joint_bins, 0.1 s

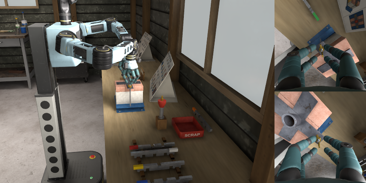R joints 79 51 -82 116 83 -92 111, 425 -173 195, 0 0 -100, 68 -73 0, 17, tips 18 -17 131, 19 16 131, -19 18 131, -19 -16 131. L joints 99 21 -103 103 95 -78 -138, 418 14 197, 2 -1 -100, 78 -62 2, 18, tips 19 16 130, 19 -18 131, -19 -16 131, -19 18 131. Torso joints 751. Base. Camera 274 -1536 677, 13 92 -37, 99 -14 0

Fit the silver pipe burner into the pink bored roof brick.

131 133 130 120 131 125 87 40 128 128 128 128 128 128 128 128 128 128 128 128 136 143 130 139 134 123 150 41 128 128 128 128 128 128 128 128 128 128 128 128 127 128 128 128
